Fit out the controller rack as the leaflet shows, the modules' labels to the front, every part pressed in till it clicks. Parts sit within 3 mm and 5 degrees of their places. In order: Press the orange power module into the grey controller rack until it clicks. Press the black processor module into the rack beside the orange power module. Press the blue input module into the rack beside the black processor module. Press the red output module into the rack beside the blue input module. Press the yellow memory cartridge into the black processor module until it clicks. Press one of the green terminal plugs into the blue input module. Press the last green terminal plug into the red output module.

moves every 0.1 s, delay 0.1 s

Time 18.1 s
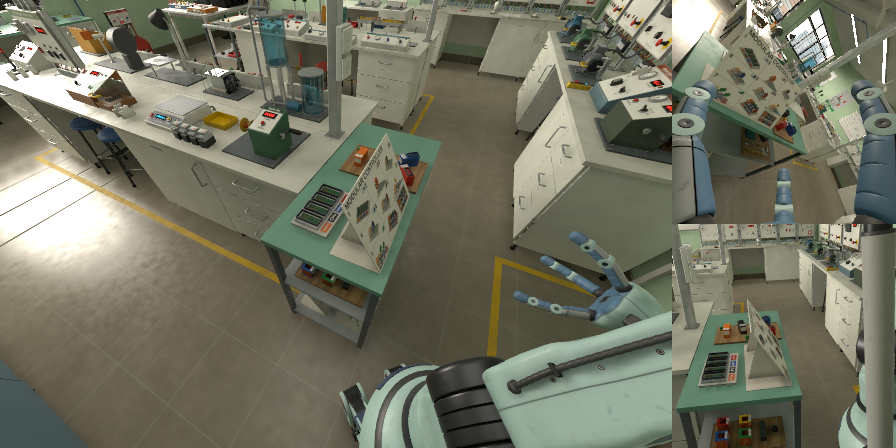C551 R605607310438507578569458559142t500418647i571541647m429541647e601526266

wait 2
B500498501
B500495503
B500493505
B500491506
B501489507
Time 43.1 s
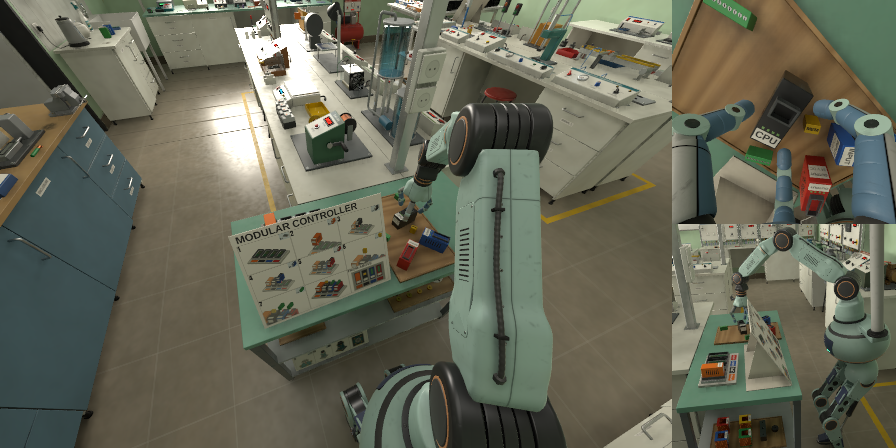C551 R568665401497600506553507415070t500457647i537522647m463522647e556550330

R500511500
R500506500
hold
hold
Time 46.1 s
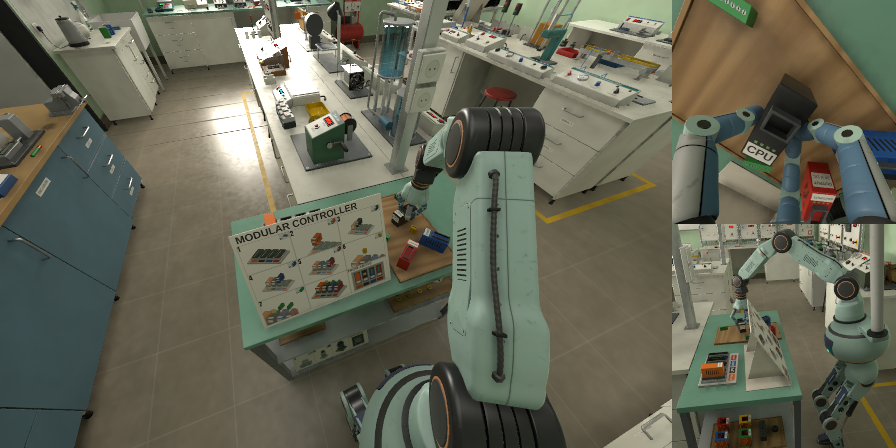C551 R566667402496600506554507416027t500468646i506515640m494515640e555551330

R452482506500486500500
R442489507500482500500
R437495506499480501500
R436498504499478501500
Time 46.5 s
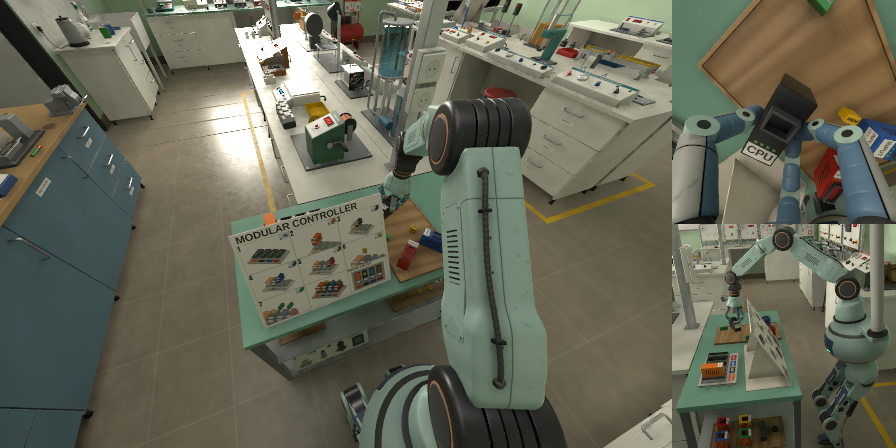C551 R546659404496600505570507428027t500468646i506515640m494515640e546548329

R438500501500476501500
R436500499501474501500
R436500497501474502500
R437500495500475502500
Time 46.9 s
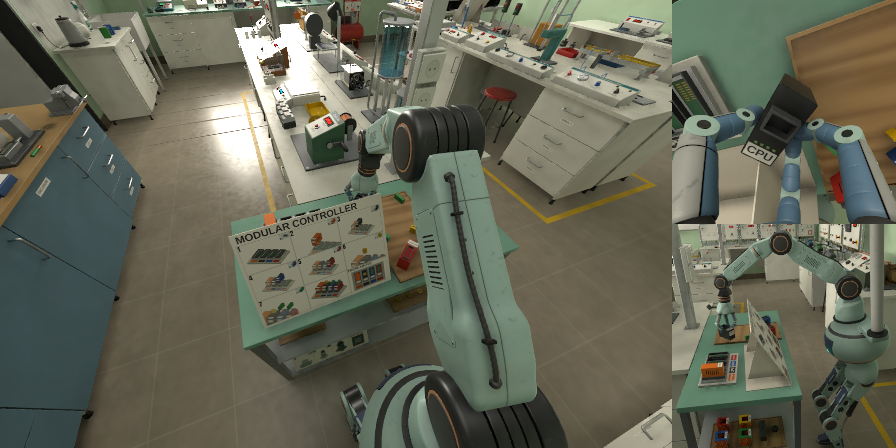C551 R518658405494600503591507458027t500468646i506515640m494515640e533551330

R438500493500475502500
R438499491501476502500
R437500488501476502500
R438499486501478502500
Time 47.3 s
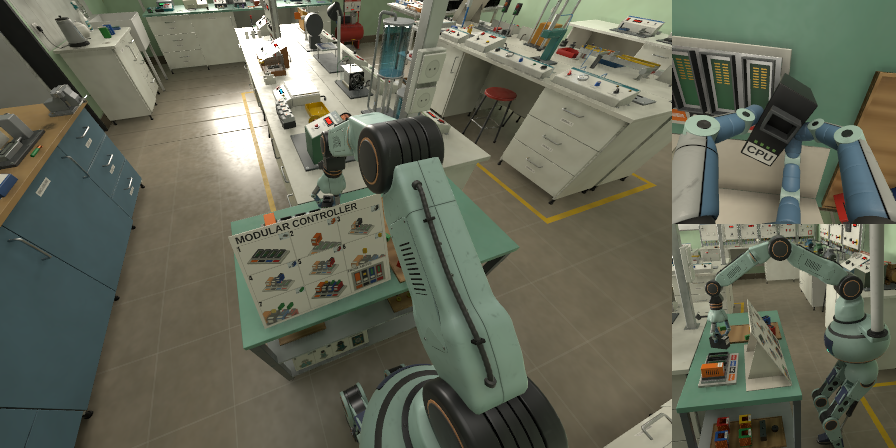C551 R490659402491600500599509495027t500468646i506515640m494515640e521555329

R440500485500480502500
R448502486500484502500
R458505488501489502500
R475505492501494501500
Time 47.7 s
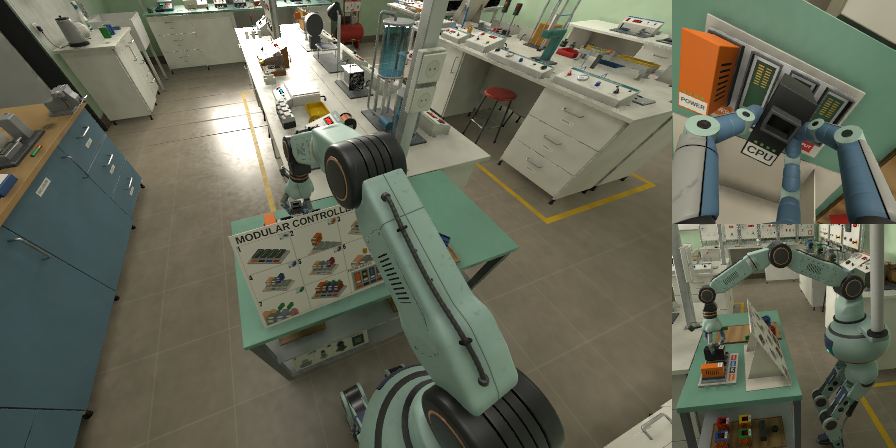C551 R464659396490599498596511525027t500468646i506515640m494515640e509561328

R487505495500497501500
hold
R499500500
hold
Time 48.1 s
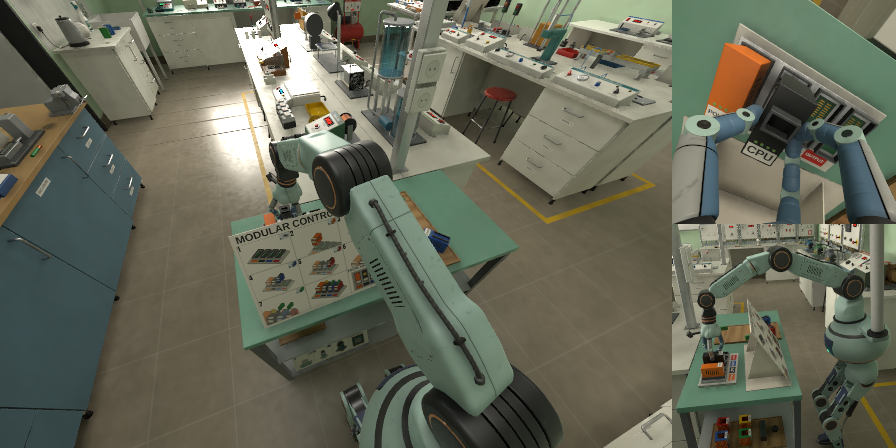C551 R457661394489599498594511531027t500468646i506515640m494515640e505564327

R500500500
R500501500500499500500
R500502500
R499504500500499499500
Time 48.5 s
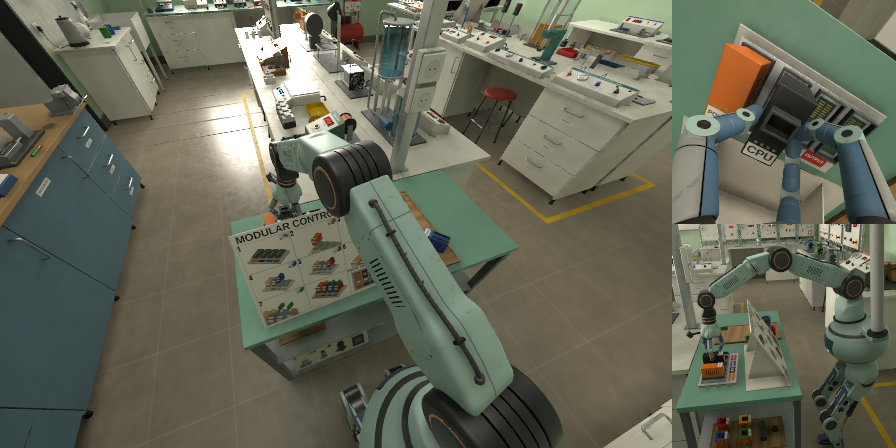C551 R457661394488599498594512532027t500468646i506515640m494515640e505564327

R499507500
R499509500500500499500
R499507500
R500504500
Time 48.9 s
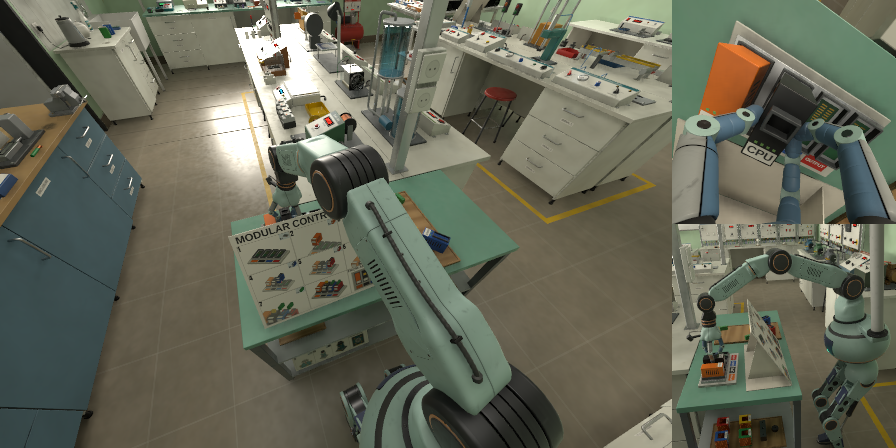C551 R456664394490599498594510532027t500468646i506515640m494515640e504566328

R500503500
hold
hold
R500506500
R500509500
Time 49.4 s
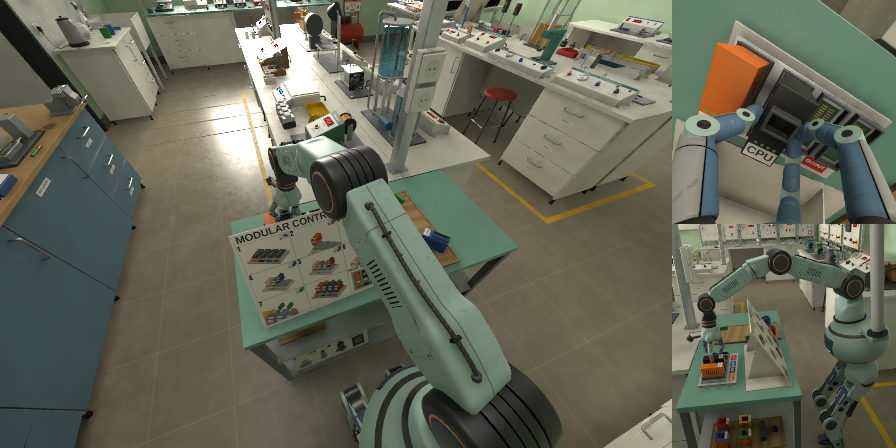C551 R456665394490599498594510532027t500468646i506515640m494515640e504567328

R500511500
R500513499
R500516499
R500518498
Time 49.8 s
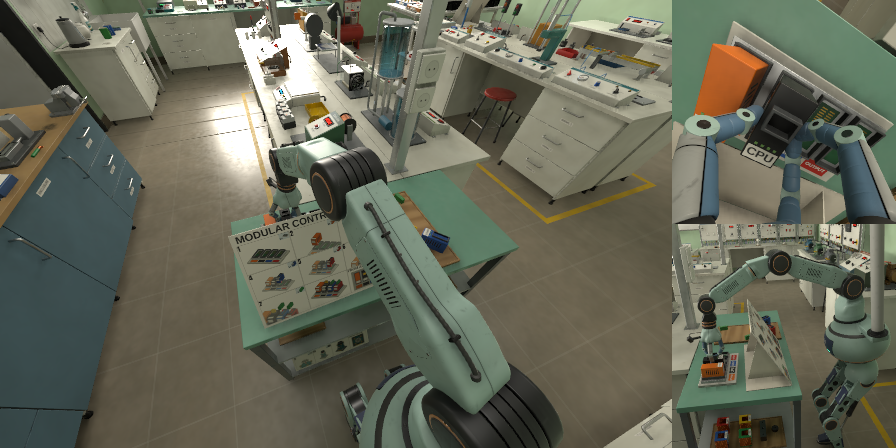C551 R456666395489599498594511532027t500468646i506516639m494516640e504568329

R500514500
R500513500
R500508500
R500502500
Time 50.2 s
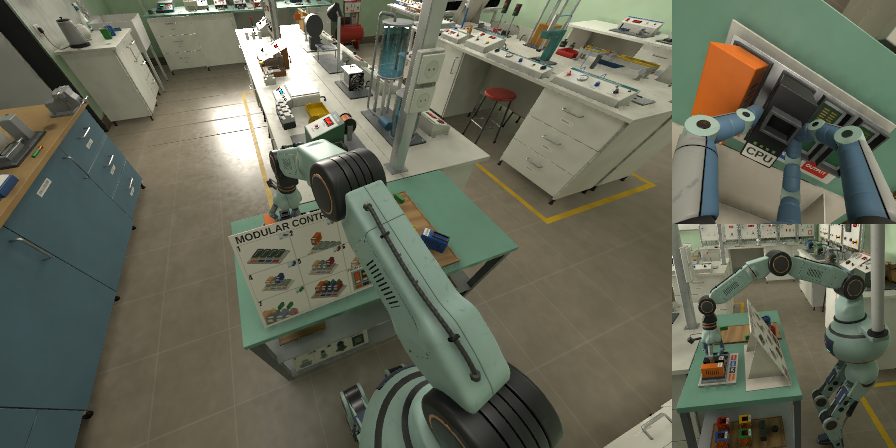C551 R456667395489599498594511532027t500468646i505516639m494516639e503568329

R500501500
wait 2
Rt500521492i488488491m513488491
Rt500501500i499500500m501500500
Rt500498500i502501500m498501500
Rt500496500i503502500m497502500
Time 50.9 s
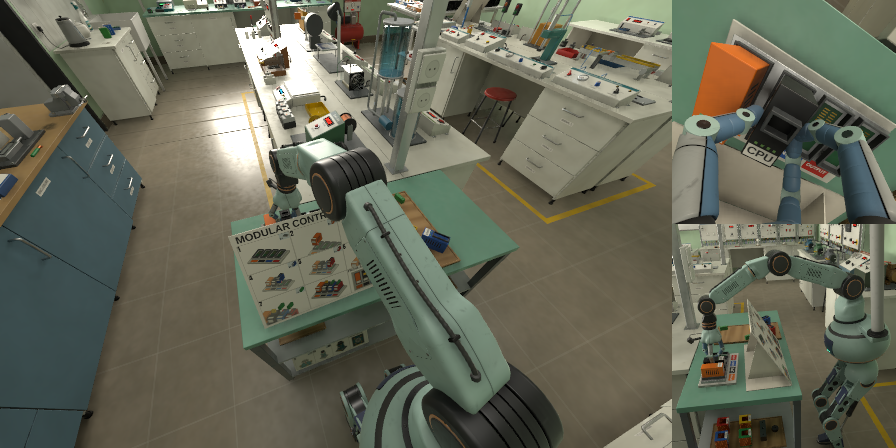C551 R456667394490599498594511532028t500468646i505516639m494516640e504568328

Rt500496500i503502500m497502500
hold
Rm498501500
Rt500498500
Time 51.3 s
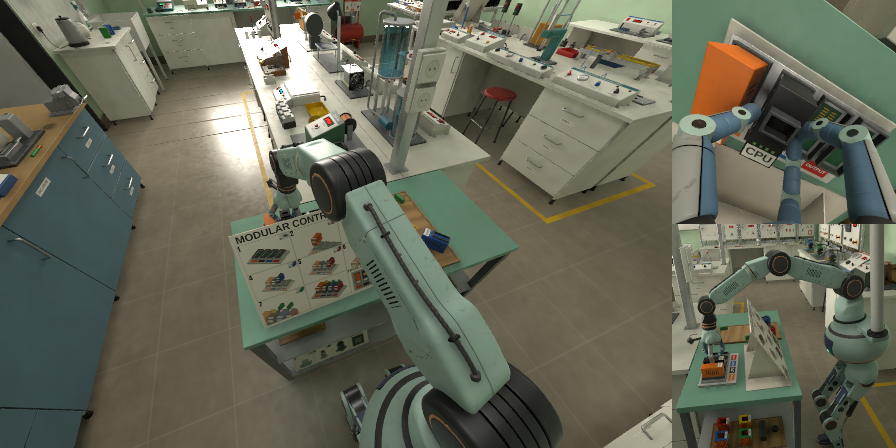C551 R456667394490599498594510532036t500464646i509519640m490519640e504568328

Rt500497500
hold
R500496499
R500491499t500497500
R501483500
R503475502500501500500t500500501i504501501m496500501
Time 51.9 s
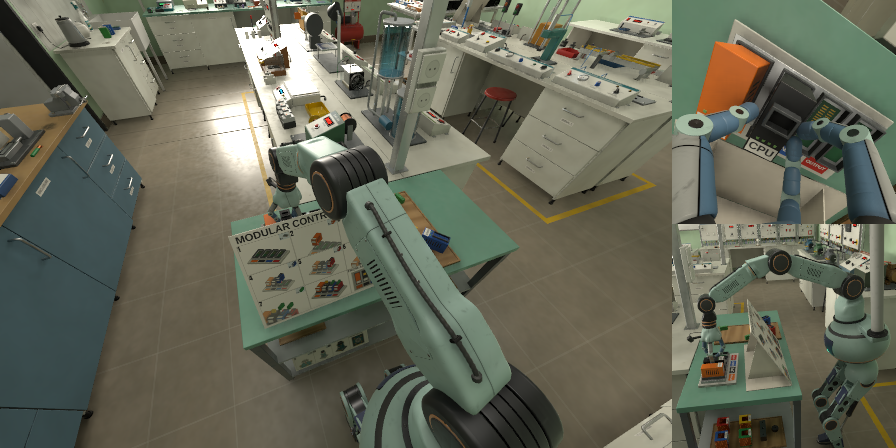C551 R457665394490599498594510532038t500461646i509519640m490519640e504567328

R510467505500503502500t500504500i513500504m488500504
R521462509499507506500t500505500i516499505m485499505
R532464513498511511500i515499505m486499505
R540473515497514517500i510499503m491499503
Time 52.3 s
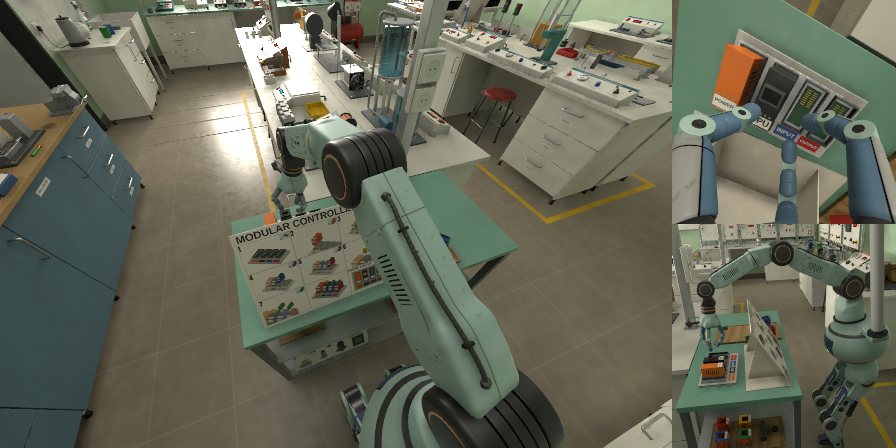C551 R463650397483599498595517525045t500465646i521518644m478518644e509558326

R543483514497516522500m494500502
R543492513496517526500i503500501
R540498511495516527500m498500500
R539501510494516527500
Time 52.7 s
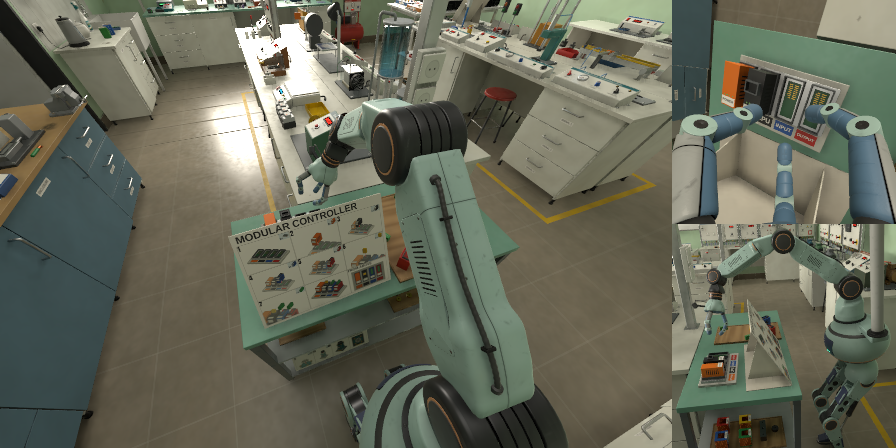C551 R480643403451587501587549501052t500466646i529517646m471518647e527548326

R541501509493517527500t500500501
R544501507491519526500i501500500
R547501505488520522500
R552501503485522516500
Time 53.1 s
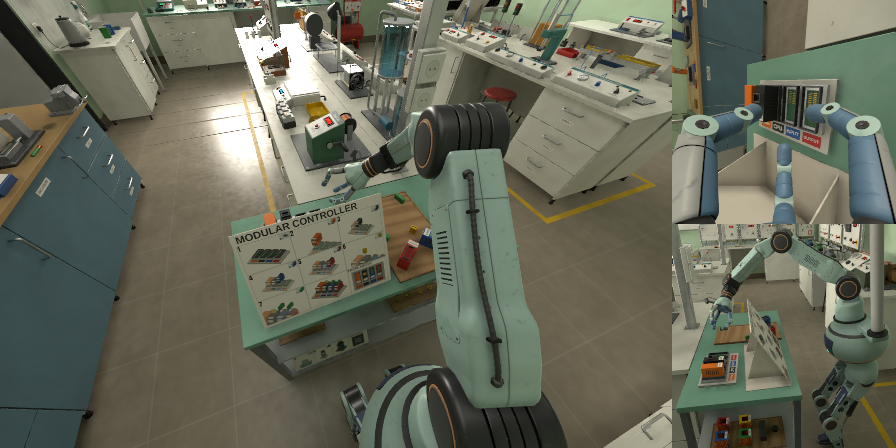C551 R498643406423563510559576473052t500466647i529518646m471517646e543550330

R557501500481525511500
R558500497479525508500
R559500493478525506500
R560500488477526505500
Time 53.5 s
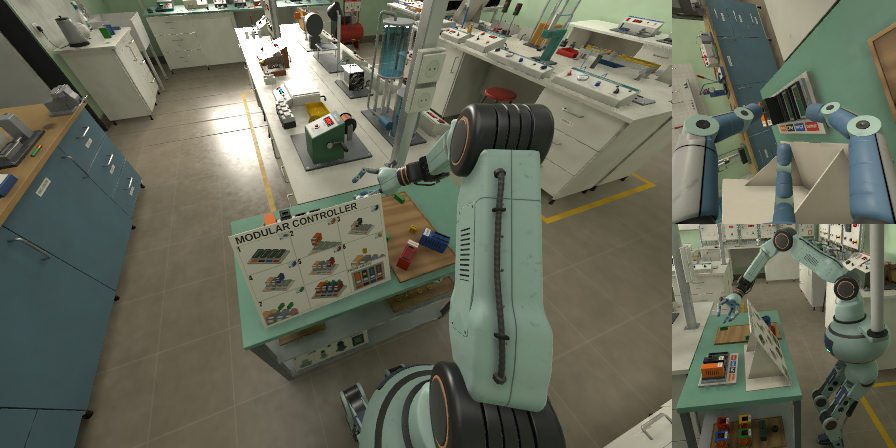C551 R523643406420555524528570435052t500466647i530518646m471517646e557550329

R557499485478526503500
R552500482479525500500
R547499481480523494500
R542499481481521488500
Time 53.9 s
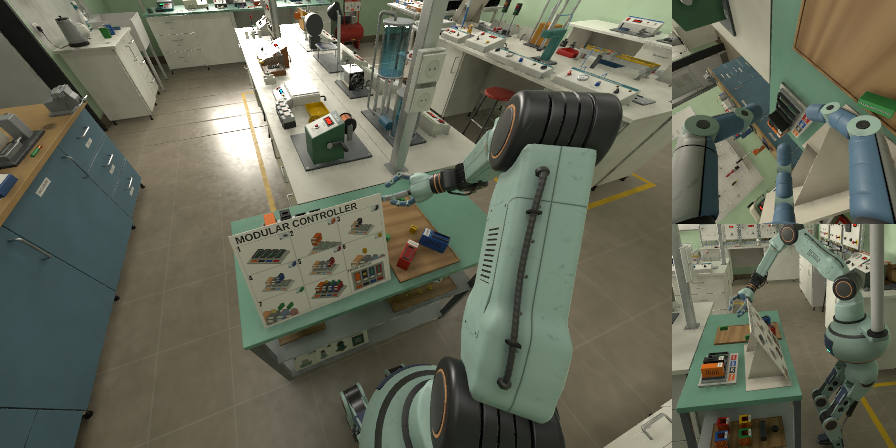C551 R548643399430562535495545411053t500466647i530518647m471517646e567543322

R536499481482520484500
R532499481483519481500
R532500479483518480500
R533503477484518479500
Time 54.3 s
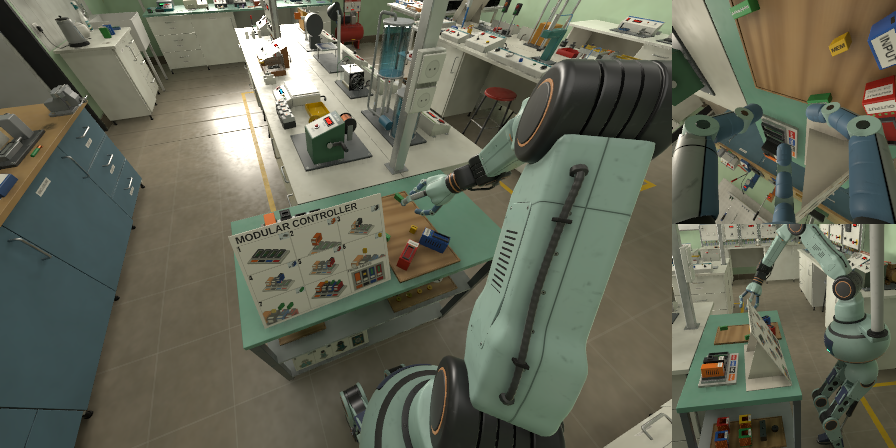C551 R565643390457584533474524406053t500466647i530518647m471517646e565532312

R534509475486518481500
R534517474489517484500
R530526476492514488500
R523532481495510493500
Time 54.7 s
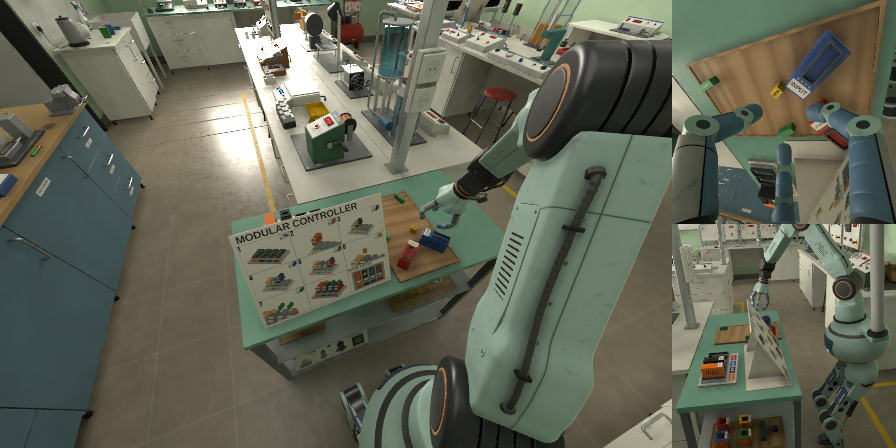C551 R581649378487596523454515413053t500466647i530518647m471517646e562527307

R514529489497506496500
R506521495
R501511499
hold
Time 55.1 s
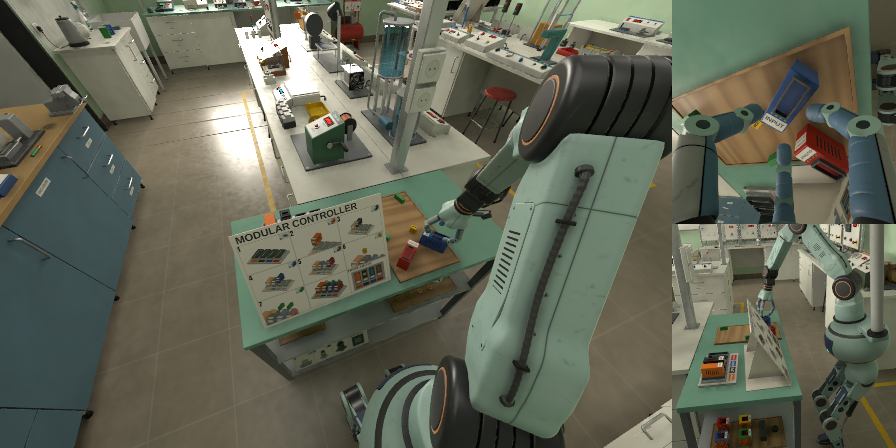C551 R586660373493598520447514416053t500466647i530518647m471517646e565531311

hold
hold
R501504500t500491499i507504500m492504500
R501508499
R502513499
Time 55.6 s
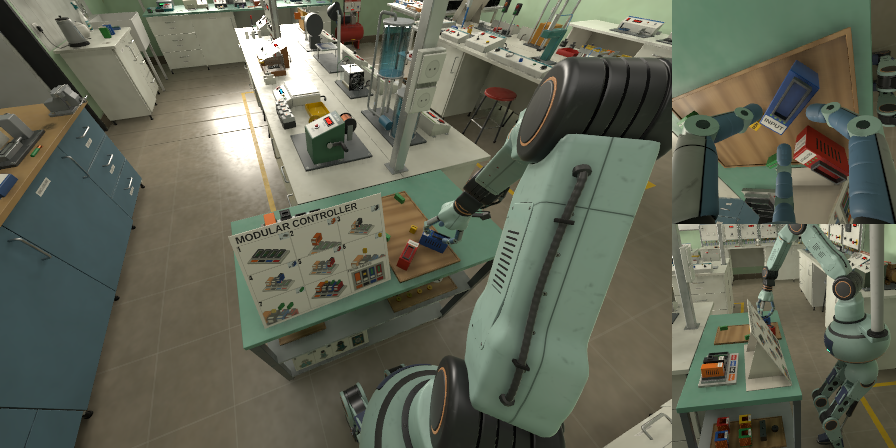C551 R587661374493598520448514416055t500465647i531518647m470518646e565532312

R502518499t500497500
R502519500
R501515500i501500500
R500511500
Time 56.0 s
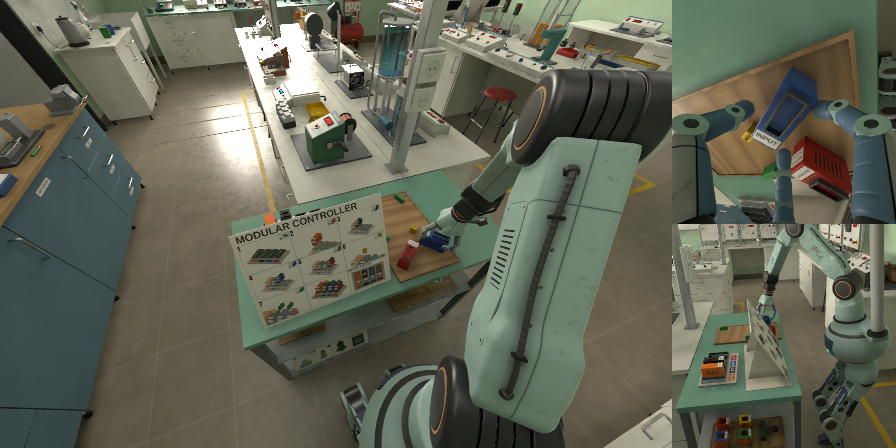C551 R587668373493598520448514416069t500457646i536521646m463521646e567536315

R500506500
hold
R500501500
hold
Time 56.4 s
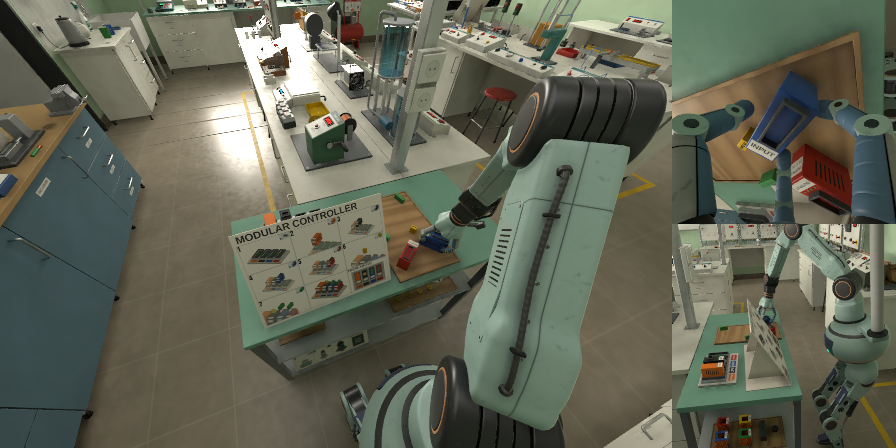C551 R587671373493598520448514416070t500457646i537521646m463521646e568538317

hold
Rt500506500i495497500m505497500
Rt500512500i490494500m510494500
Rt500512500i490494500m510494500
Rt500512500i490494500m510494500
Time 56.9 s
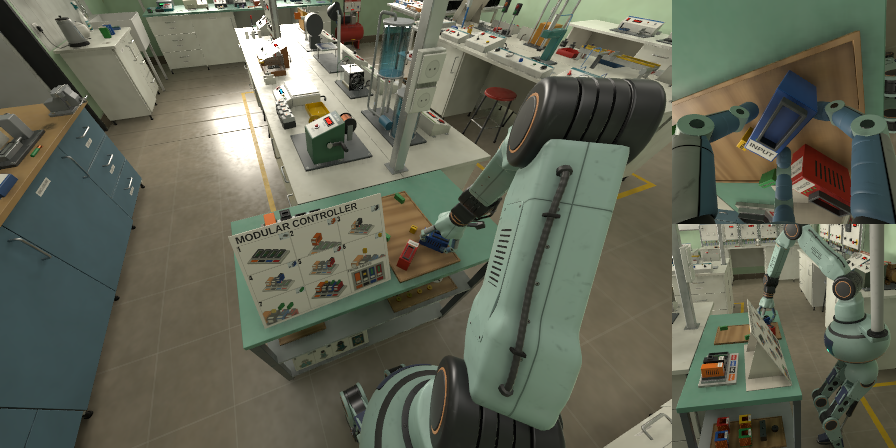C551 R587671373493598520448514416057t500464646i532518647m468518647e568538317

Rt500499500i489494500m510494500
Ri489493500m511493500
Rt500510497i491493496m509494496
Rt500529489i478485487m522486487
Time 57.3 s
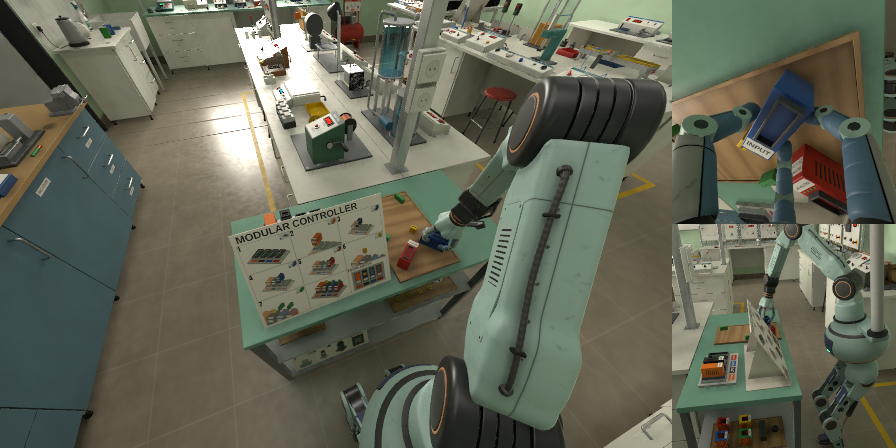C551 R587671373493598520448514416045t500463647i523515648m477514648e568538317

Rt500542479i467478473m533479474
Rt500541478i463476468m536476469
Rt500541478m531475471
Ri477475477m523475477
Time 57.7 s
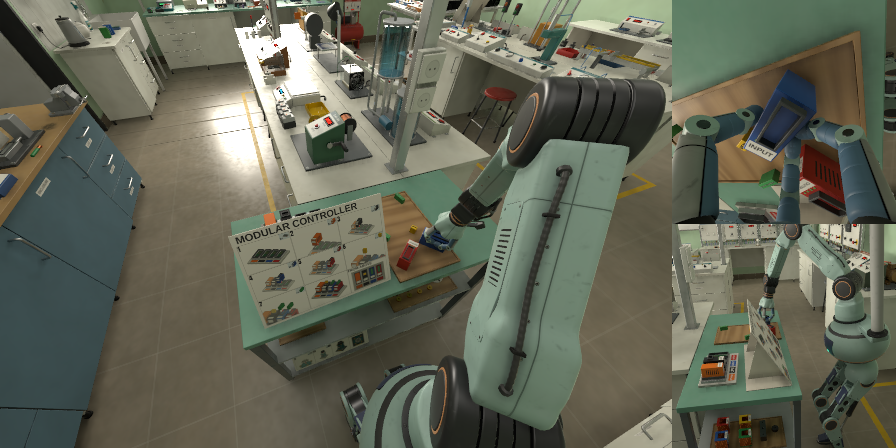C551 R587671373493598520448514416028t500468646i506516640m494516640e568538317

hold
hold
R500495500
R499490501
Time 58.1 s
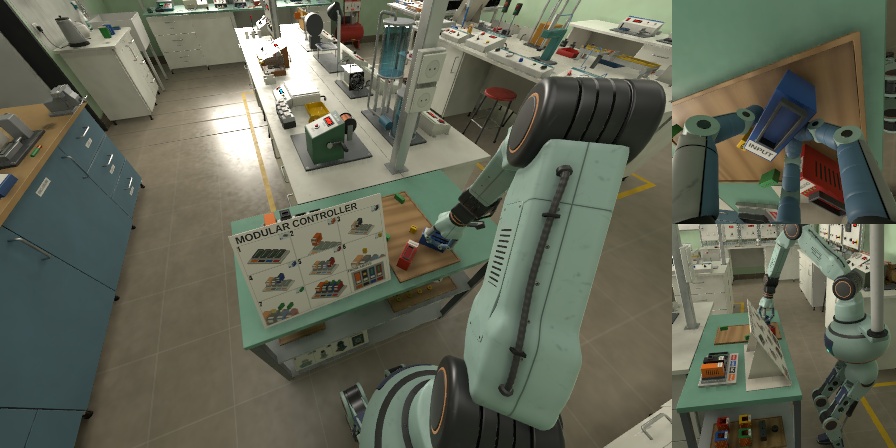C551 R587671373493598520448514416028t500468646i506516640m494516640e568538317

R494483506500498500500
R488478512499495499500
R478477522499489497500
R469480531499483497500
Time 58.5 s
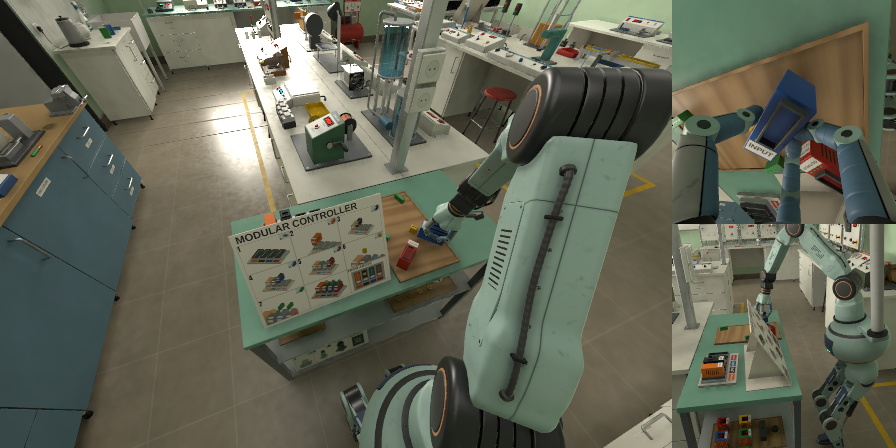C551 R584663377493598519453514413028t500468646i506516640m494516640e565535315

R460486537498477496500
R454493538497473496500
R451497536497469496500
R449499534497466496500
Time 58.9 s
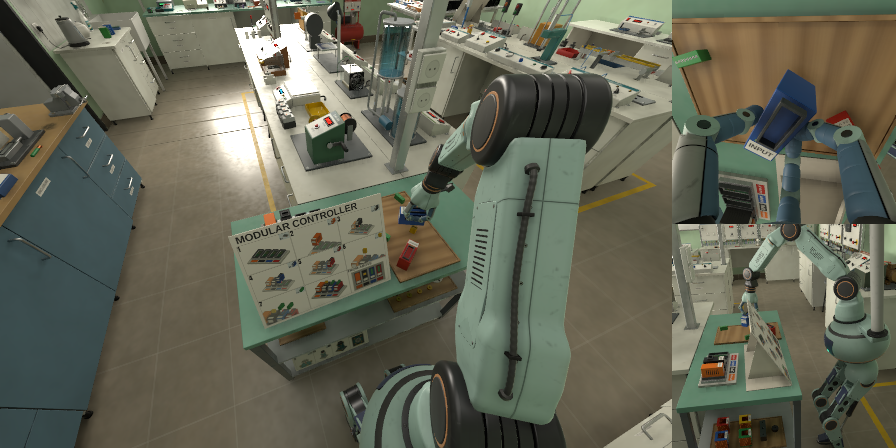C551 R565658393493599513489512401028t500468646i506516640m494516640e556537320

R449500529497464497500
R446500525497462498500
R446499520497462499500
R446499516497461500500
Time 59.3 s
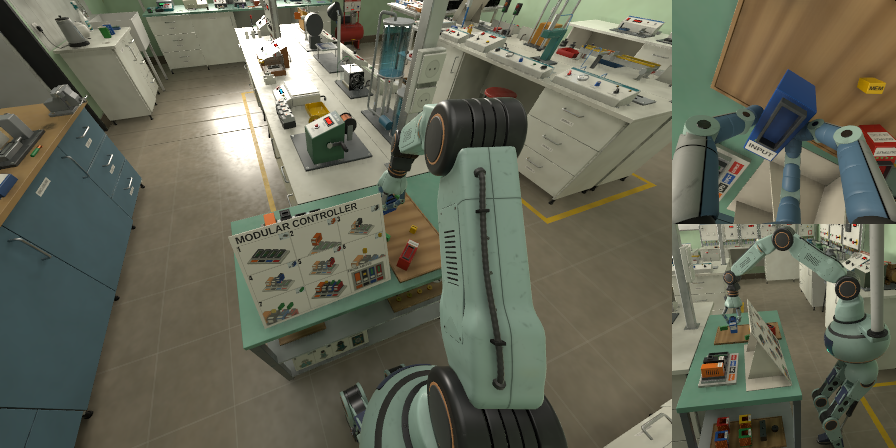C551 R542658405493600503543506410028t500468646i506516640m494516640e546547328

R444500512497460501500
R444500507497462501500
R443500502496462502500
R441500499496462503500
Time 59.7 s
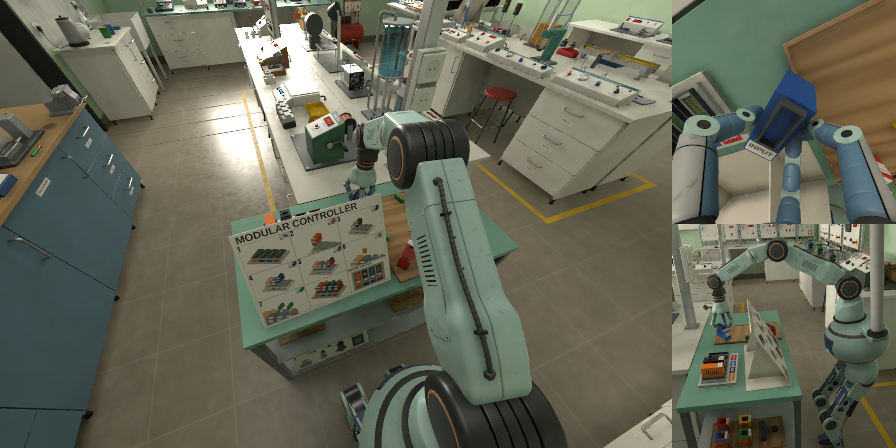C551 R517658409494600494587502450027t500468646i506516640m494516640e535558334

R441500495497465504500
R440500490497467505500
R441500486497470505500
R444501484497474505500
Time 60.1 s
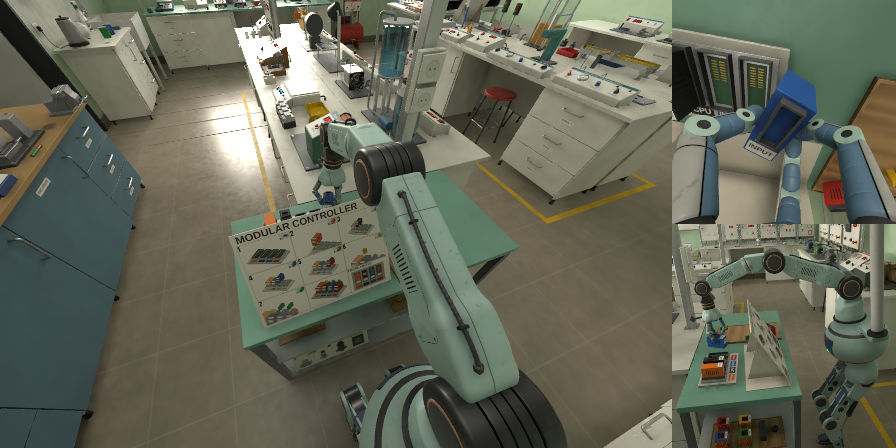C551 R491658406494599485600506501027t500468646i506516640m494516640e522569336

R453502484498480504500
R464504486498486503500
R477505491499492502500
R489505496499497501500
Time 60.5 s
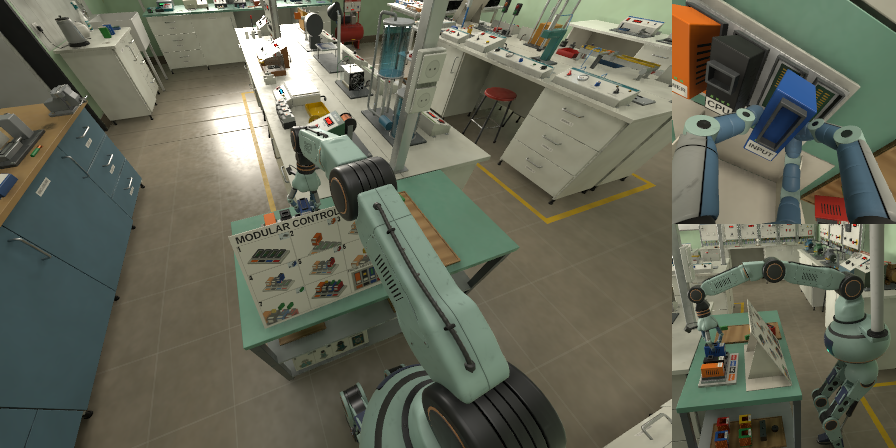C551 R472660400494598480595511528027t500468646i506516640m494516640e512577335

R496502499500499501500
hold
hold
hold
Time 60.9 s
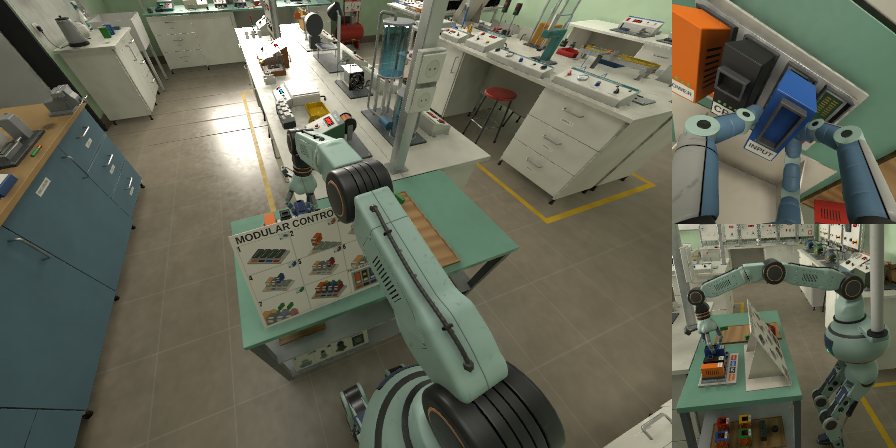C551 R470661399494598480595512530027t500468646i506516640m494516640e510578335

R500503500
R500506499499500500500
R500508499
R499508500500500499500
R499507500
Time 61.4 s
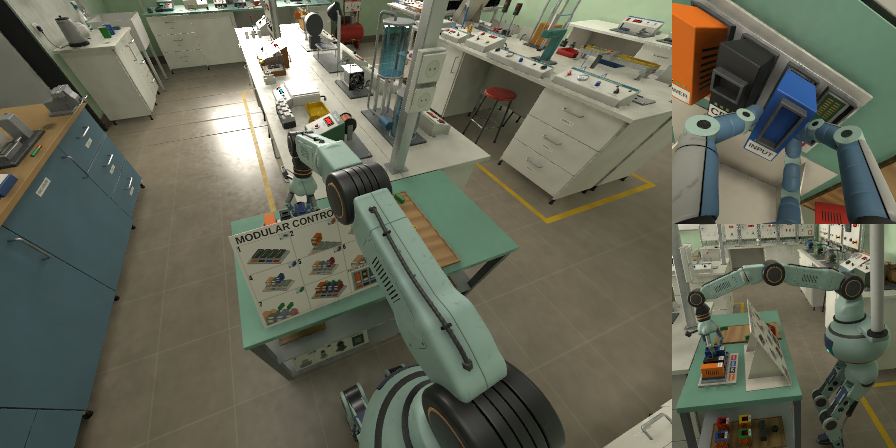C551 R470663399494598479595512530027t500468646i506516640m494516640e510580335

R500506500
hold
hold
hold
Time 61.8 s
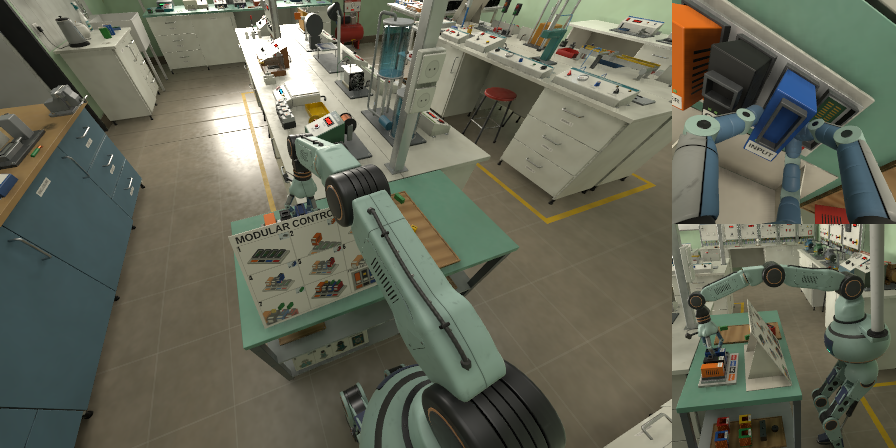C551 R470665399494598480595512530028t500468646i506516640m494516640e509581336

R500506500
R500509500
R500512500
R500513500
R500516499
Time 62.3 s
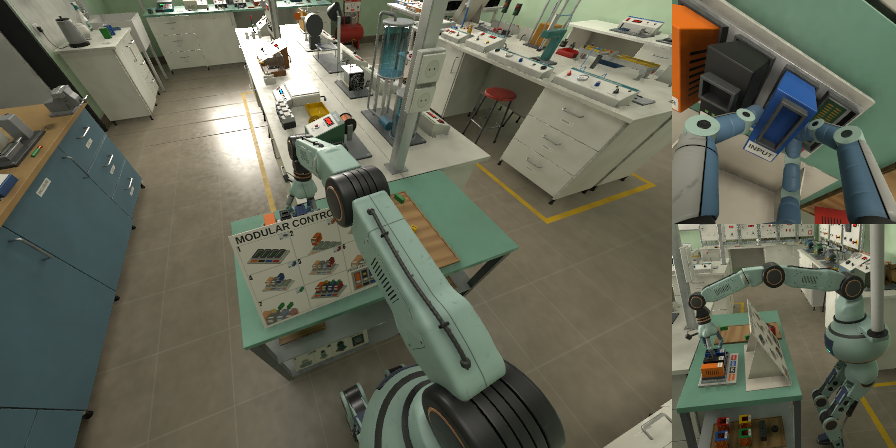C551 R470666400494598480595512530027t500468646i506516640m494516640e509582336

R500518498
R500514500
hold
R500508500
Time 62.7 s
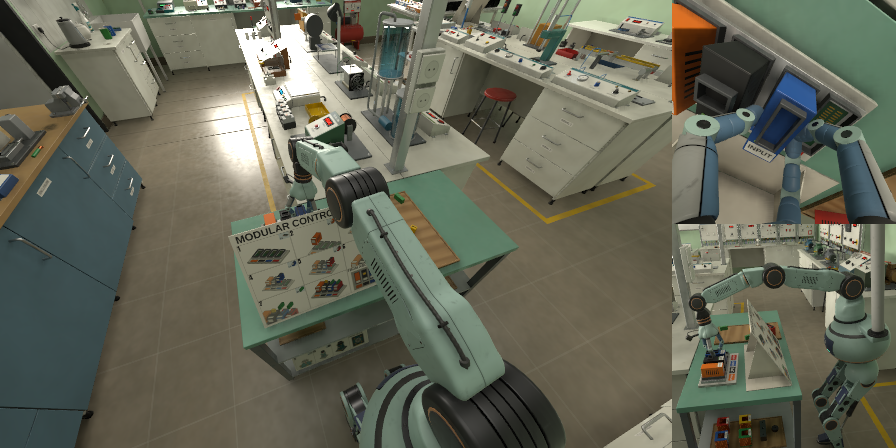C551 R470667400494598480595512530027t500468646i505516639m494516640e509583337

R500502500
R500501500
hold
hold
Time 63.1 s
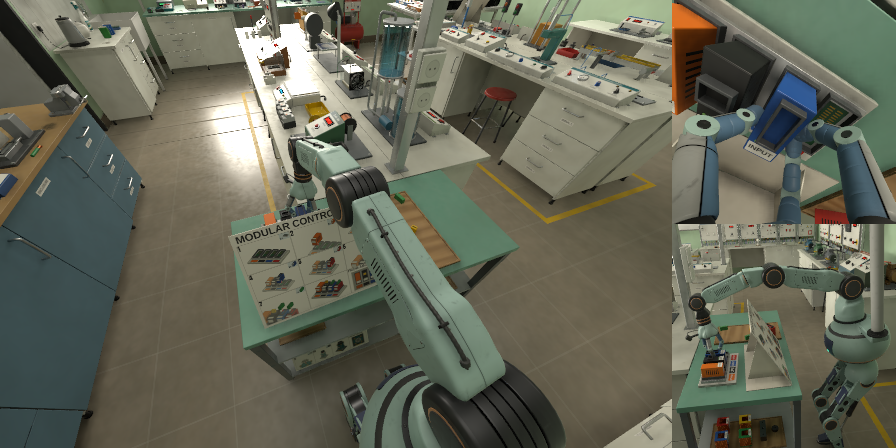C551 R470667399494598480595512530027t500468646i505516640m495516640e509582336

Rt500522492i487488491m513488491
R500501500t500500499i499500500m501500500
Rt500498500i502501500m498501500
Rt500496500i503502500m497502500
Rt500495500i511503502m488503502
Rt500495500i515503504m486505504
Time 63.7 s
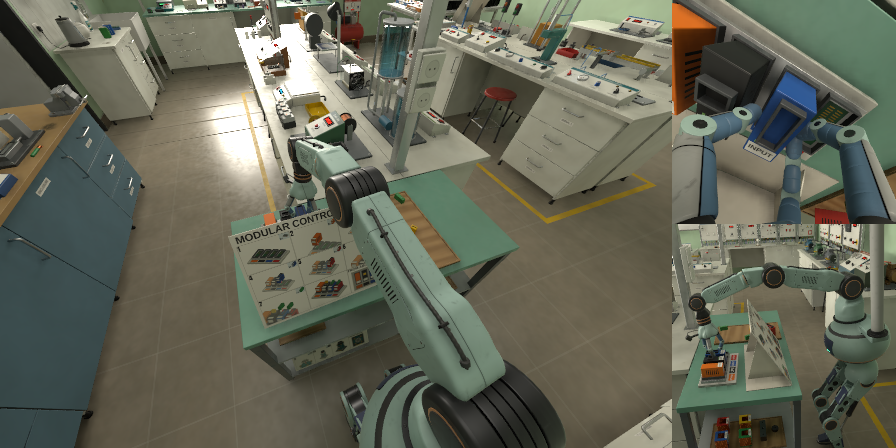C551 R470667399494598480595512530033t500465646i508518640m492518641e509582336

Rt500495501i517500505m483500505
Rt500495501i514499504m487499504
R499497500t500495501i509498503m491497502
R499491499i505499501m495499501
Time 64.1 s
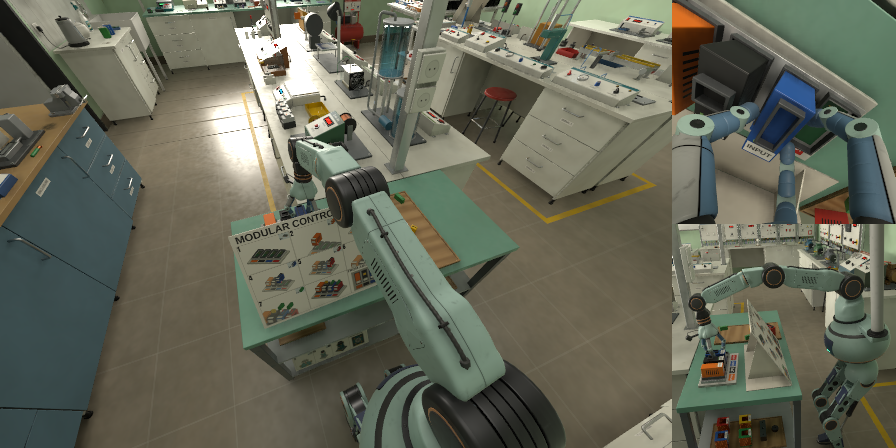C551 R470667399494598480595512530051t500462646i525518645m475518646e509583336

R500483500500499500500t500495501i503500501
R503476502m498500500
R510470507501498503500t500501500
R519466513502495507500t500506499
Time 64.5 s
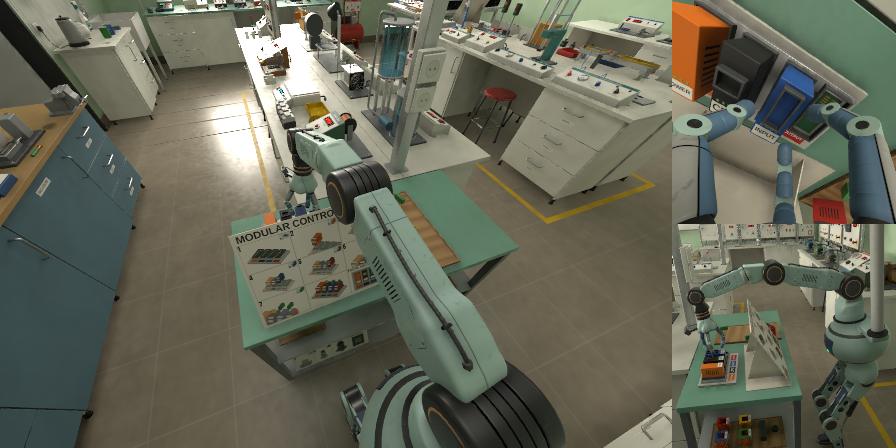C551 R471659400494598480594512531058t500457647i529518647m471518646e510579335

R529467518504492511500t500508499
R536474521506490517500
R539481522509489522500t500503500
R539488520512489525500
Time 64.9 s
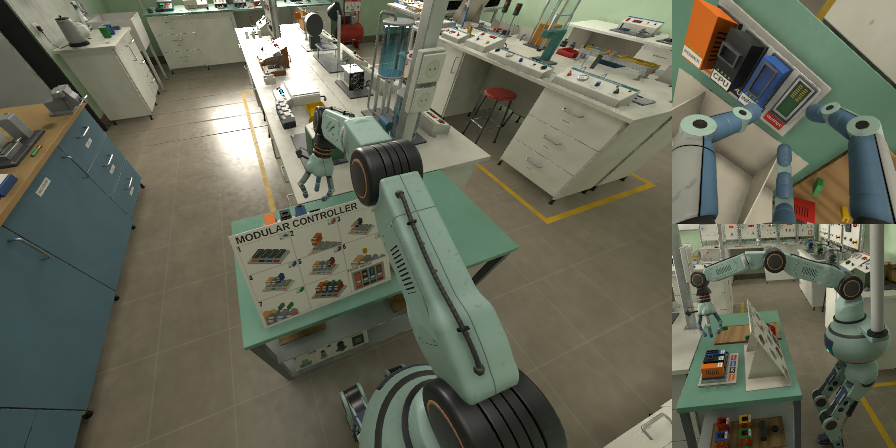C551 R484646408476596486585528544053t500465646i529518647m470518646e521568335

R534494516515490525500
R532497514517491525500
R530499511518491524500
R529501510520491523500
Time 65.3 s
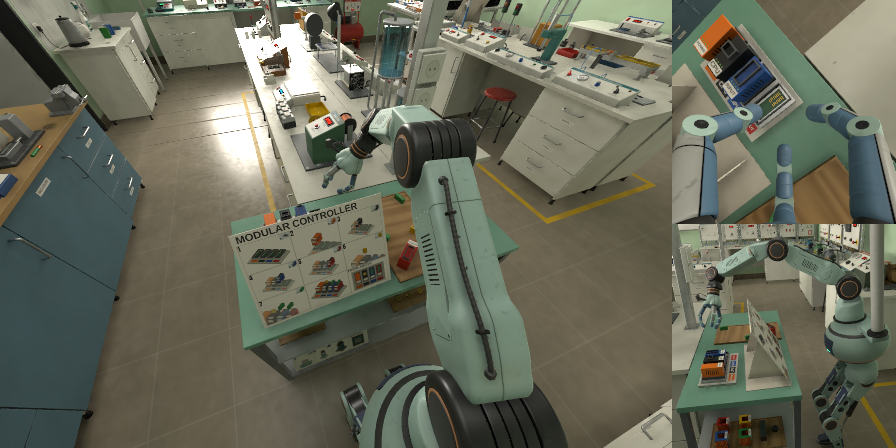C551 R498643415443582501564543564053t500465646i529518647m470518646e538558334

R530501509523491520500
R532502507525491517500
R534501504527489511500
R539501502530487505500
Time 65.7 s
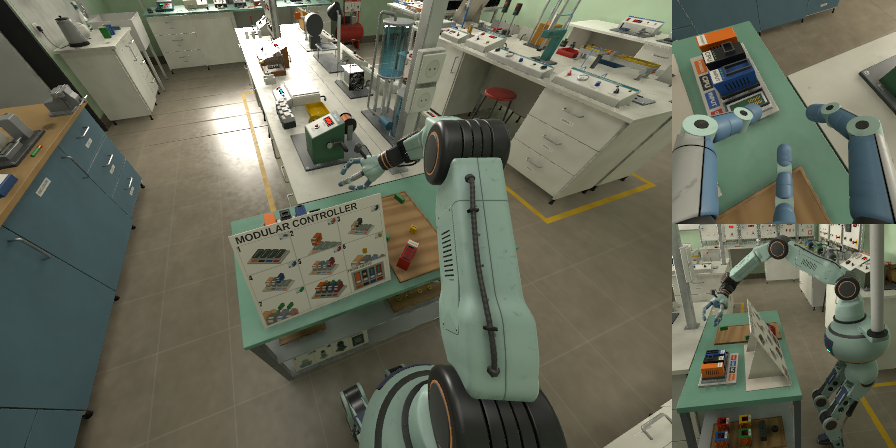C551 R511643419422561517543531585053t500465646i529518647m470518646e550558335

R540501498532486499500
R542501493534485493500
R541500487534484489500
R538499480532484487500
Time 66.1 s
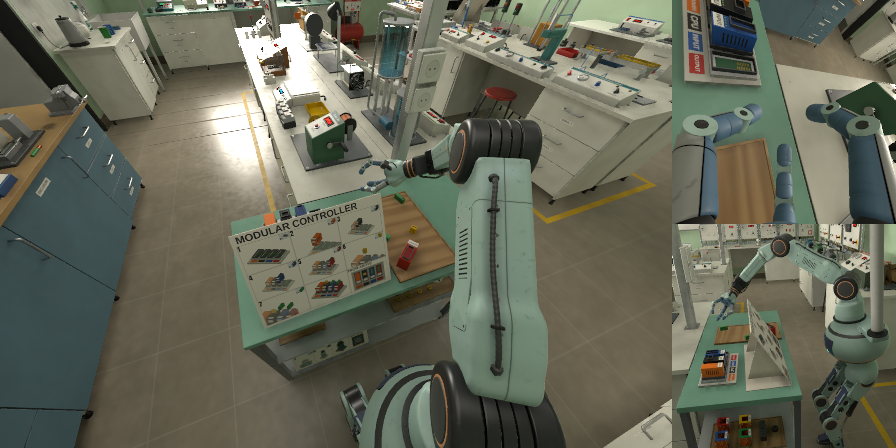C551 R529643417420554528523484596053t500465646i529518647m470518646e560557333

R534499475528483485500
R530499472523483481500
R525500471517484478500
R520499471510484475500
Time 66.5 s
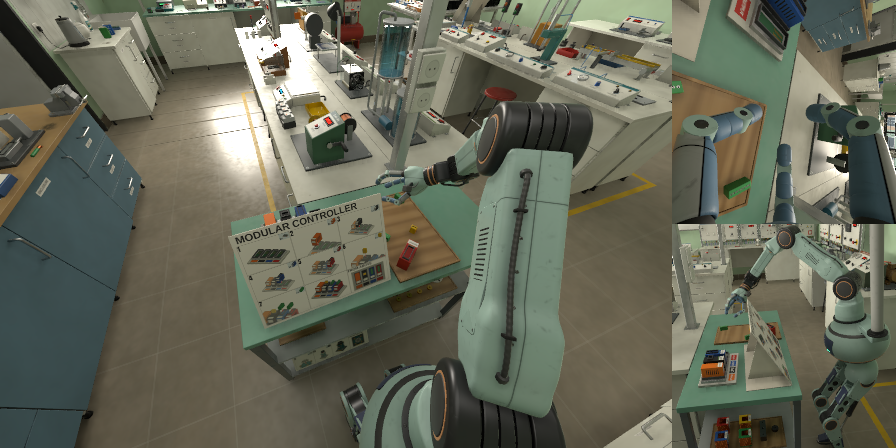C551 R544643406428561531491446584053t500465646i529518647m470518646e566548326

R516499472503485472500
R512499473498486472500
R510499473494486472500
R509500472492486472500
